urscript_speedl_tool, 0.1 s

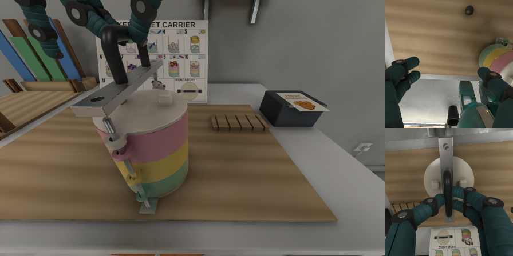R -66 -4 158, -1 100 -1, -100 -1 3, 6, tips 0 -13 145, 12 11 146, -12 10 147. L -249 17 208, 0 100 0, 100 0 -1, 88, tips 0 53 146, 12 -52 147, -12 -52 146. Base. Head 0 37. Camera 234, 0 60 80, 100 0 0

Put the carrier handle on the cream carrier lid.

speedl(in_tool([-0.001, 0.001, 0.023, -0.09, 0.01, -0.08]), a=5) # right
rq_move(255) # right
set_thumb([0.000, 0.000, 0.000]) # right
set_index([0.000, 0.000, 0.000]) # right
set_middle([0.000, 0.000, 0.000]) # right
speedl(in_tool([0.000, 0.000, 0.000, 0.00, 0.00, 0.00]), a=5) # left
rq_move(77) # left
set_thumb([0.000, 0.000, 0.000]) # left
set_index([0.000, 0.000, 0.000]) # left
set_middle([0.000, 0.000, 0.000]) # left
set_base([0.000, 0.000, 0.00])
set_head([0.00, 0.00])
